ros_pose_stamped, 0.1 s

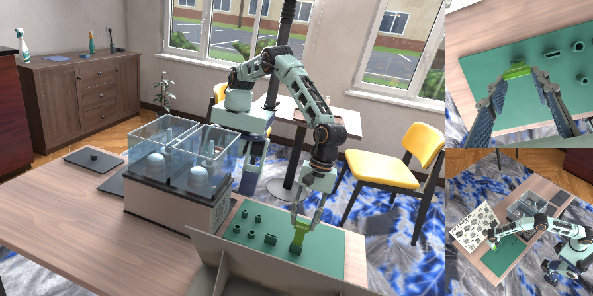R 557 421 132, 10 -1 -99, -1 -100 0, 45. Base. Camera 1327 389 691, -85 -29 -44, -37 92 11
pose: {position: {x: 0.5572, y: 0.4212, z: 0.1321}, orientation: {x: 0.999, y: -0.005, z: 0.052, w: 0.002}}
gripper: {position: 0.0446}
base: {forward: 0.0000, left: 0.0000, turn_left: 0.000}

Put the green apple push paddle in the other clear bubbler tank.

pose: {position: {x: 0.5554, y: 0.4148, z: 0.1648}, orientation: {x: 0.999, y: -0.005, z: 0.051, w: 0.003}}
gripper: {position: 0.0349}
base: {forward: 0.0001, left: -0.0001, turn_left: 0.000}
